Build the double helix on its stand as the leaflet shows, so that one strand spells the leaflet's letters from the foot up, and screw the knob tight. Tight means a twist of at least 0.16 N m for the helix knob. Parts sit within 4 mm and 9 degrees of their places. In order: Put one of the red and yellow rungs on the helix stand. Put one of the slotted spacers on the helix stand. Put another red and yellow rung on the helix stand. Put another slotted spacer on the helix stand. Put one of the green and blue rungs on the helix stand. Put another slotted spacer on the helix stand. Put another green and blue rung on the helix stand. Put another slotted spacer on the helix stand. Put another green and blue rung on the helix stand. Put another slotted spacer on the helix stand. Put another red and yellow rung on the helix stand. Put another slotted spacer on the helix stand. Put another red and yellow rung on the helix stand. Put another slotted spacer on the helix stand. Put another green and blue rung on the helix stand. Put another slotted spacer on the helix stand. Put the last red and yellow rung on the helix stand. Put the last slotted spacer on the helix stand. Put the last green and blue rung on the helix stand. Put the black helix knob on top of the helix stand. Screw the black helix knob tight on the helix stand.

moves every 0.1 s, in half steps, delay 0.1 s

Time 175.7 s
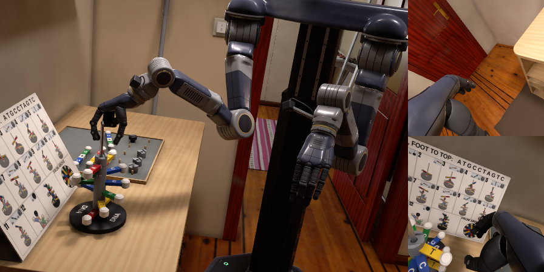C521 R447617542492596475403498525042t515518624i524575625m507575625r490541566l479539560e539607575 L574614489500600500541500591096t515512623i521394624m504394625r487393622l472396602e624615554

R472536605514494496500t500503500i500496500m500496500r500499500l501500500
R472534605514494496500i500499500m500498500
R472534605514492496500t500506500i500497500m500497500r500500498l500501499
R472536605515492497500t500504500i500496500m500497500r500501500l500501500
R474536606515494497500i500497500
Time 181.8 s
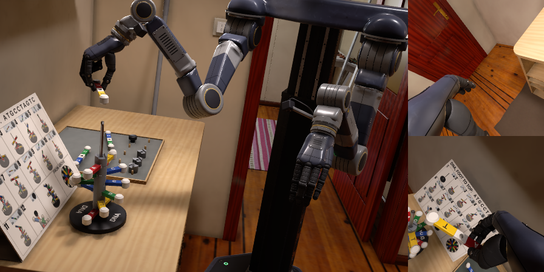C521 R439581542500600501407500463010t514534624i524559625m505559625r489542556l478542551e513587558 L574614489500600500541500591096t515512623i521394624m504394625r487393622l472396602e624615554

R518528400
R513526425
R510516451
R506508477
hold
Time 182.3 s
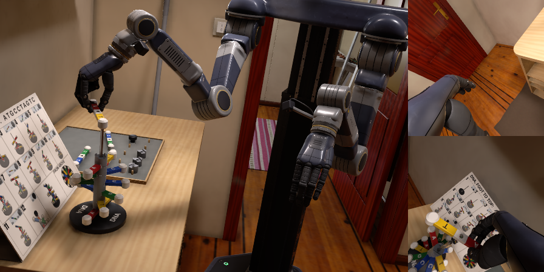C521 R443587518500600501408501460010t514534624i524559625m505559625r489542556l478542551e519586555 L574614489500600500541500591096t515512623i521394624m504394625r487393622l472396602e624615554

hold
hold
R506500505496500502500
R511500509493500502500
R514502509493500502500
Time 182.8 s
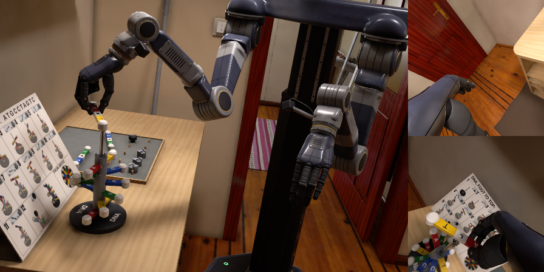C521 R444588517500600499408499460010t514534624i524559625m505559625r489542556l478542551e520587556 L574614489500600500541500591096t515512623i521394624m504394625r487393622l472396602e624615554

R515504507493500502500
R510506506
R505508504
R503510503
R502508501
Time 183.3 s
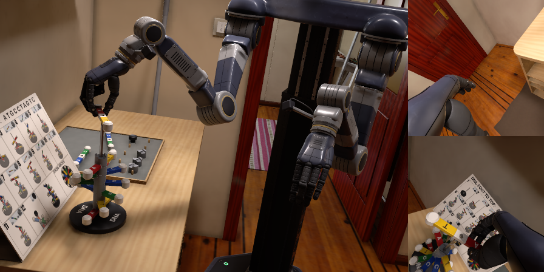C521 R446590518498600495408496461010t514534624i524559625m505559625r489542556l478542551e522591558 L574614489500600500541500591096t515512623i521394624m504394625r487393622l472396602e624615554

R502510501
R502512501
R503508503
R505504504
R500500503
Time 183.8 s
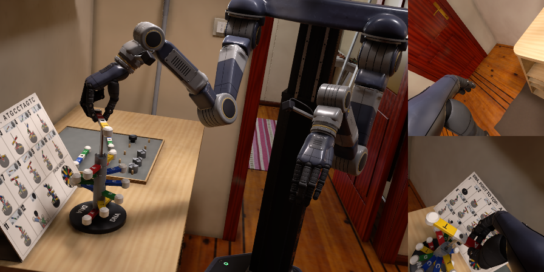C521 R446593518499600495408497461010t514534624i524559625m505559625r489542556l478542551e523593559 L574614489500600500541500591096t515512623i521394624m504394625r487393622l472396602e624615554

R497498500
R500498503
R506500505
R505500504
R500500500
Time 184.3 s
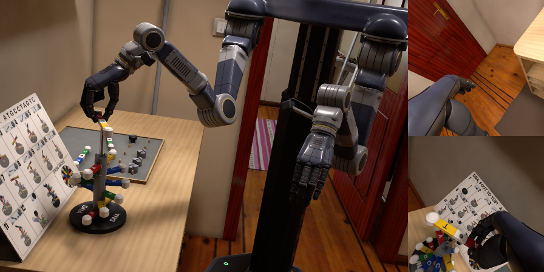C521 R447593519499600495408497461010t514534624i524559625m505559625r489542556l478542551e523593559 L574614489500600500541500591096t515512623i521394624m504394625r487393622l472396602e624615554

hold
hold
hold
R502516501
R502536501
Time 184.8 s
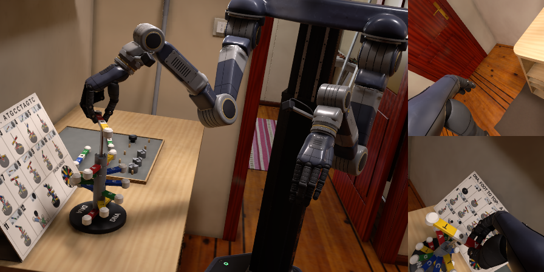C521 R446594518498600495408496461010t514534624i524559625m505559625r489542556l478542551e523593559 L574614489500600500541500591096t515512623i521394624m504394625r487393622l472396602e624615554

R503552503
R502558501e519526521
R502554501
R502542501
R503532503
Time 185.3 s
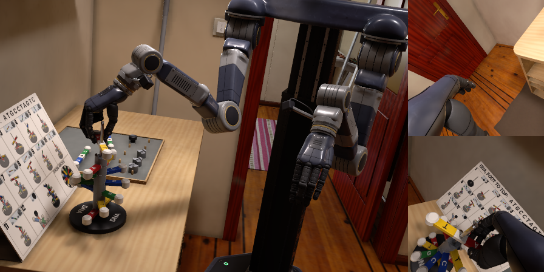C521 R446609519499600495408497460010t514534624i524559625m505559625r489542556l478542551e527599565 L574614489500600500541500591096t515512623i521394624m504394625r487393622l472396602e624616554

R503524503
R502520501
R502514501
R502508501
Rt501519493i498490496m500491496
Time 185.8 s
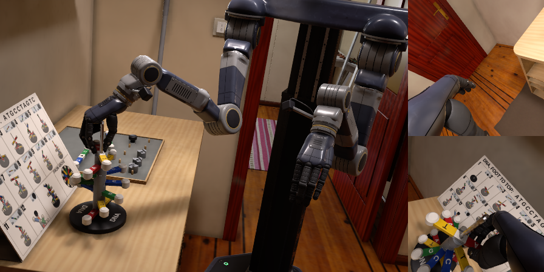C521 R446615519499600495408497461010t514534624i524559625m505559625r489542556l478542551e529602568 L574614489500600500541500591096t515512623i521394624m504394625r487393622l472396602e624616554

Rt500506498i499496499m500497499
Rt500499500i500501500m500501500
Rt500498500i500502500m500502500
Rt500497500i500504500m500503500
Rt500496500i500504500m500504500
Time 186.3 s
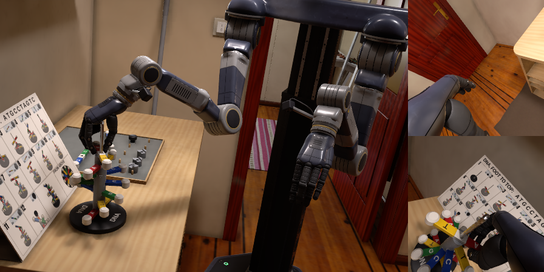C521 R446615518499600495408497461015t514531624i524561625m505561625r489542556l478542551e529602568 L574614489500600500541500591096t515512623i521394624m504394625r487393622l472396602e624616554

Rt501494500i500507500m500507500r500500503l501499504
Rm501506500r500499504l500499503
Rr500500505l501498506
Rr500500504l500499503
Rr500500504l500500503
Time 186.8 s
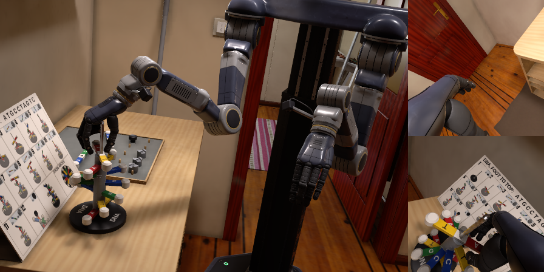C521 R446615518499600495408497461028t515525624i524568625m506568625r490542561l478540556e529602568 L574614489500600500541500591096t515512623i521394624m504394625r487393622l472396602e624616554

Rr500500502l500500502
Rr500500502
hold
Rl501500501
R500496503r500499501
R498482509
R497464519
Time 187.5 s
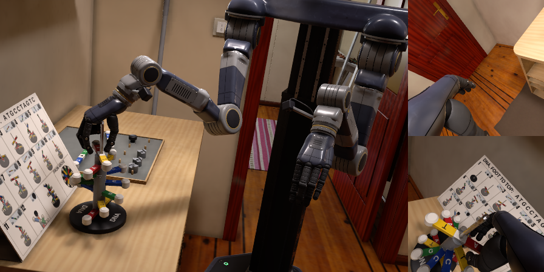C521 R446614519499600495408497461028t515525624i524568625m506568625r490541565l479540559e529602568 L574614489500600500541500591096t515512623i521394624m504394625r487393622l472396602e624616554

R494456542498498499500r500499501
R490456568498496499500t500499500i500501500m500501500
R493476593493492496500
R500504612490486494500t500498500i500502500m500502500
R512530614489482491500
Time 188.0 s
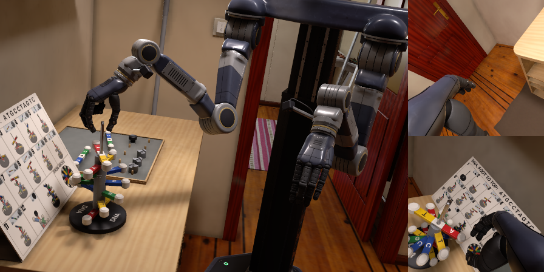C521 R445606536501600491410496456030t515524624i524569625m506569625r490540566l479540559e525602569 L574614489500600500541500591096t515512623i521394624m504394625r487393622l472396602e624616554

R521548609488482490500t500498500i500502500m500502500
R525556607486482488500i500502500e514532558
R527558606486482488500t500498500i500502500m500502500e513526553
R526558603488482490500i500502500
R526558603489480488500t500498500i500502500m500502500
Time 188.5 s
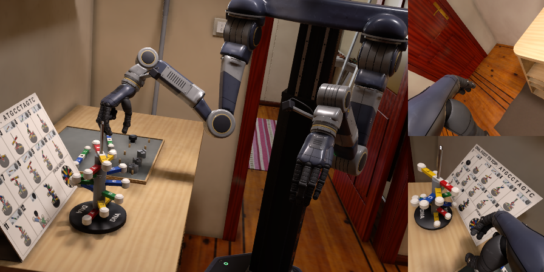C521 R451620566512597480419498441035t515522624i524572625m506572625r490540566l479540559e528612585 L574614489500600500541500591096t515512623i521394624m504394625r487393622l472396602e624615554

R526558603489480488500
R525558601489482488500t500498500i500501500m500502500
R524556596493486489500i500501500
R522552583495492493500
R517542564498496496500
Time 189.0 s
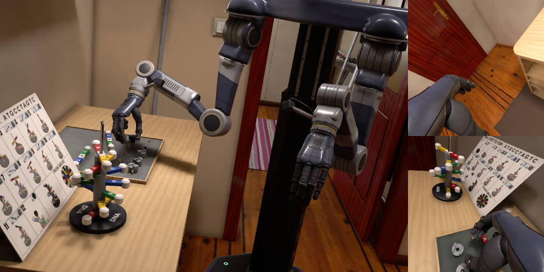C521 R458635591525593474429500430039t514520624i524574625m506574625r490540566l479540559e526615595 L574614489500600500541500591096t515512623i521394624m504394625r487393622l472396602e624615554

R511530543
R505514522
hold
hold
hold
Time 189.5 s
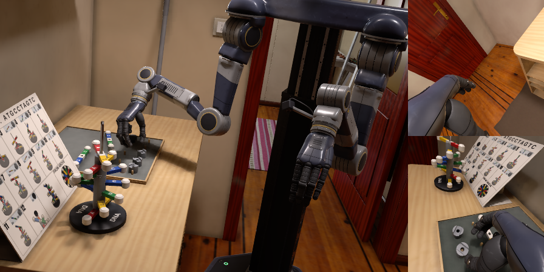C521 R460642601527593474430500429040t514519624i524574625m506575625r490540566l479540559e524615598 L574614489500600500541500591096t515512623i521394624m504394625r487393622l472396602e624615554

hold
R508514494
R516530487
R517540486
R515542489
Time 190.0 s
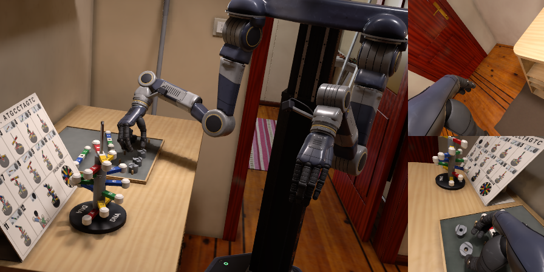C521 R462647599527593474430501429040t514519624i524574625m506575625r490540566l479540559e529616599 L574614489500600500541500591096t515512623i521394624m504394625r487393622l472396602e624615554

R511538493
R505532497
R503526500
R502520501
R502510501
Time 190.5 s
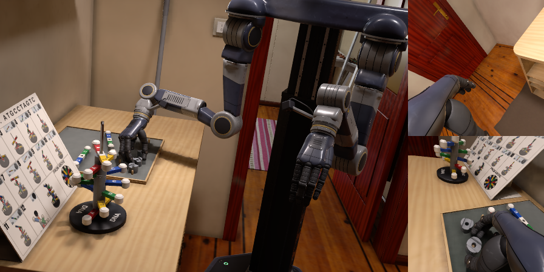C521 R463656597527593474430500429040t514519624i524574625m506575625r490540566l479540559e536617604 L574614489500600500541500591096t515512623i521394624m504394625r487393622l472396602e624615554

hold
hold
Rt501504500i500496500m500495500
Rt501505500i500495500
Ri500495500m500495500
Rt500504500i500495500m500495500
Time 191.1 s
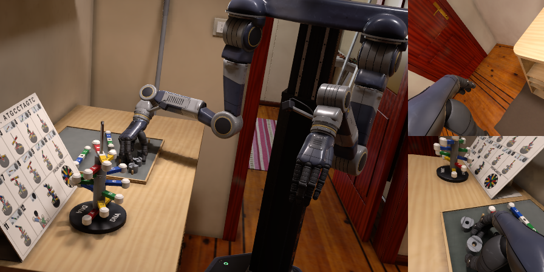C521 R463657597527593474430500429034t515522624i524571625m506571626r490540566l479540559e536617604 L574614489500600500541500591096t515512623i521394624m504394625r487393622l472396602e624615554

Rt500503500i500495500m500495500
Rt500503500i500495500m500495500
Rt500499500i500495500m500499500
Ri500494500
Rt500504500i500498500m500497499
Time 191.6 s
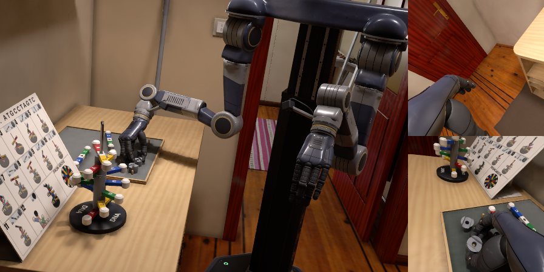C521 R463657597527593474430500429026t515525624i524565626m506566626r490540566l479540559e536617604 L574614489500600500541500591096t515512623i521394624m504394625r487393622l472396602e624615554

Rt501511498i499497499m500494498r500500498l500500499
Rt501512498i499497498r500500497l500500497
hold
Rt501511497i499495498m500493498r500500497
Ri499494499r500500497l501501498
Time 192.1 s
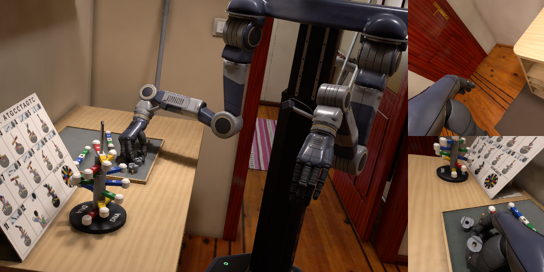C521 R463657597527593474430500429024t515526624i524564625m506565626r490540563l478540557e536617604 L574614489500600500541500591096t515512623i521394624m504394625r487393622l472396602e624615554

Rt500512498l501501498
R502496501r500500497l501501498
R502478501t500513497r500501497l500500498e493498489
R501458498m500493497l500500498
R499434486i499494498r500501497l500500498
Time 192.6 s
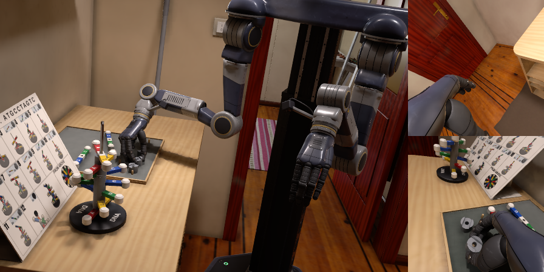C521 R463655597527593474430500429023t515526625i524563626m506565626r490540559l479541554e535617603 L574614489500600500541500591096t515512623i521394624m504394625r487393622l472396602e624615554

R495416472500496500500m500492497l500501498
R488414449500492500500t501514496r500501498
R484420429500488500500t501516496i499494498m499492497
R483422421500484500500r500502499
R483422418498482499500
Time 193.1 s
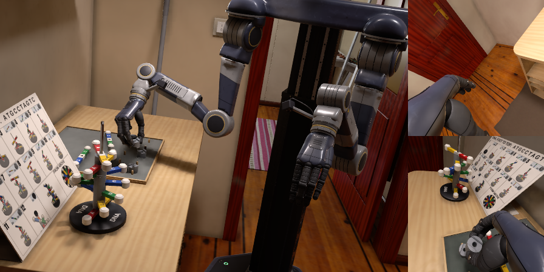C521 R461634586528593476434500425023t515526624i524563625m507565626r490541556l478542551e527615595 L574614489500600500541500591096t515512623i521394624m504394625r487393622l472396602e624615554

R483422421498482499500t501515496
R483424423499484502500e449472468
R483424421499484502500e448482500
R483424421498482499500e439482517
R483424421498482499500e435472509
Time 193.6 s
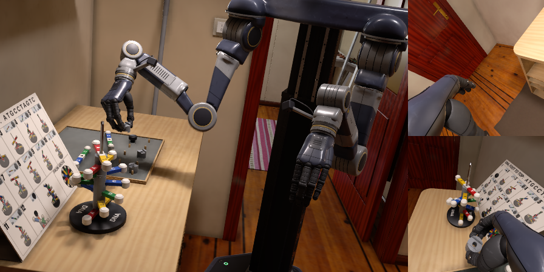C521 R455613563532593481448500415023t515526624i524563625m506565626r490543556l478542551e512608586 L574614489500600500541500591096t515512623i521394624m504394625r487393622l472396602e624616554

R483422418499484502500e435460493
R484422416499484502500e440450476
R484426416497482500500
R482436409497484500500
R481448404499486502500
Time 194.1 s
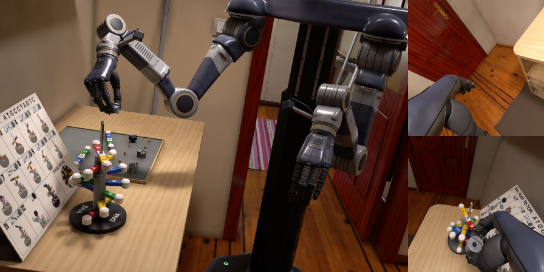C521 R450594543535593486461501408023t515526624i524563625m506565626r490543556l478542551e494596583 L574614489500600500541500591096t515512623i521394624m504394625r487393622l472396602e624615554

R482470407499490502500
R483488411
R488500430
R492506454
R495504478
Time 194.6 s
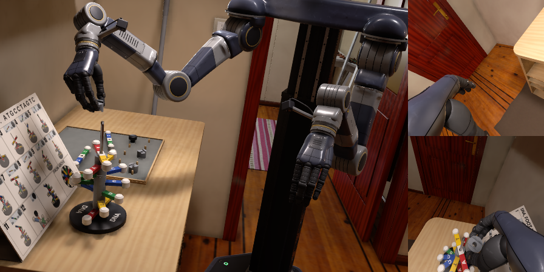C521 R444585517536593489471501404023t515526624i524563625m506565626r490543556l478542551e488581573 L574614489500600500541500591096t515512623i521394624m504394625r487393622l472396602e624615554

hold
R503498500
hold
hold
hold
R517500498500500503500
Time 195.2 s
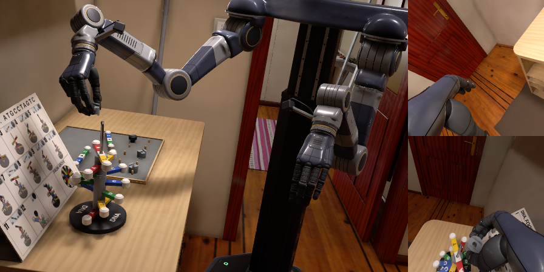C521 R443586513536593489470500405023t515526624i524563625m506565626r490543556l478542551e488580572 L574614489500600500541500591096t515512623i521394624m504394625r487393622l472396602e624615554

R528502495503500505500
R531502494503500505500
R526502493502500504500
R518506497
R510508501
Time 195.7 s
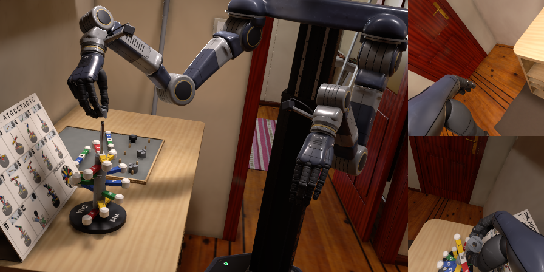C521 R449587511532594490470500405023t515526624i524563625m506565626r490543556l478542551e492584571 L574614489500600500541500591096t515512623i521394624m504394625r487393622l472396602e624615554

R504512501
R503516500
R503516500
R503512503
R503506503t500515496
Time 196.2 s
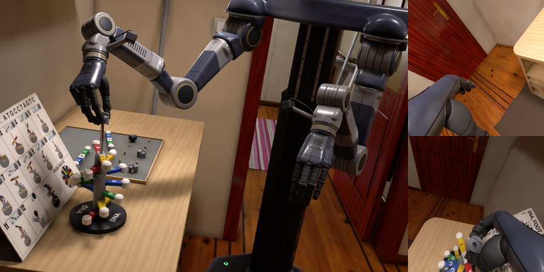C521 R450591511532594490470500405023t515526624i524563625m506565626r490543556l478542551e493586572 L574614489500600500541500591096t515512623i521394624m504394625r487393622l472396602e624615554

hold
hold
R502516501499498502500
R502534501
R502546501500496500500
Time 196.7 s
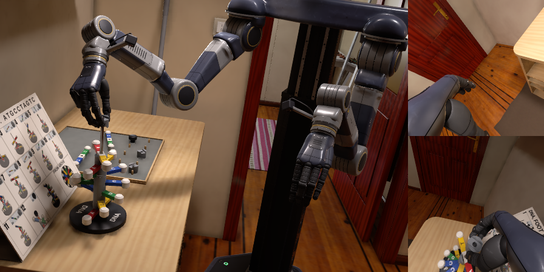C521 R450592511532594490470500404023t515526624i524563625m506565626r490543556l478542551e494588572 L574614489500600500541500591096t515512623i521394624m504394625r487393622l472396602e624615554

R502552501
R502548501500496500500
R502540501
R503530503
R503524503
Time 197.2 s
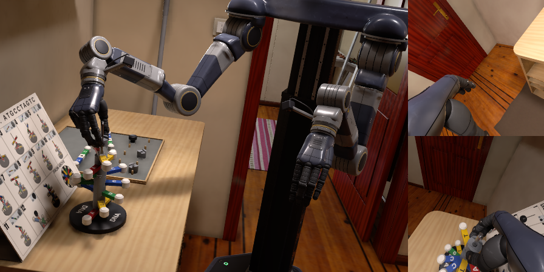C521 R450605511532594491474500403023t515526624i524563625m506565626r490543556l478542551e497592575 L574614489500600500541500591096t515512623i521394624m504394625r487393622l472396602e624615554

R502518501
R502514501
hold
Rt500511497i500495499m500494498
R502500501t500504499i500498499m500498499
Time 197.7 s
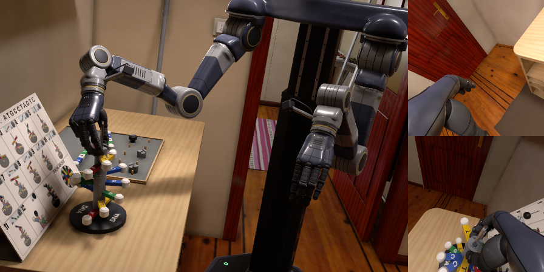C521 R450611511532594491474500403023t515526624i524563625m506565626r490543556l478542551e498594576 L574614489500600500541500591096t515512623i521394624m504394625r487393622l472396602e624615554

Rt500499500i500501500m500501500
Rt500498500i499502500m500502500
Rt500497500i499504500m500503500
Rt500496500i500504500m500504500
Rt500493500i500510500m500508500r500498504l500499501
Rt500495500r500499504l501498505
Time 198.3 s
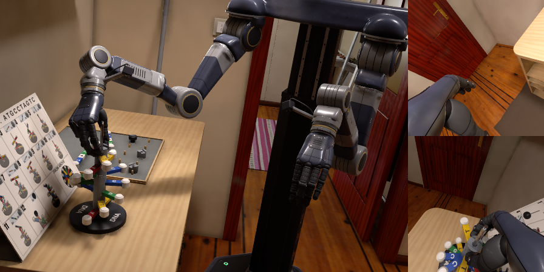C521 R450612511532594491474500403030t515523624i523567625m506569626r490543556l478542551e498594576 L574614489500600500541500591096t515512623i521394624m504394625r487393622l472396602e624615554

Rt500497500r500498507l500499504
Rl500499503
Rr500500504l500500502
Rr500500502
Rr500500502l500500502
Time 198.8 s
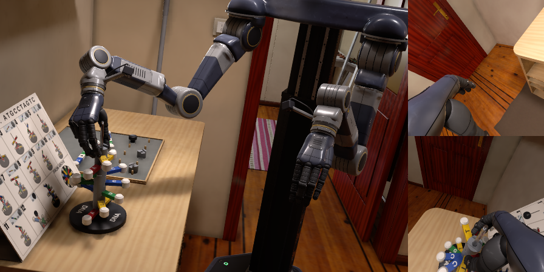C521 R450612511532594491474500403042t515518624i523575625m506575626r490541564l478540556e498594576 L574614489500600500541500591096t515512623i521394624m504394625r487393622l472396602e624615554

hold
Rr500500502l500500502
R502496501
R491484505
R477472512l501500501
R462468530l501499501
R452474551500504503500
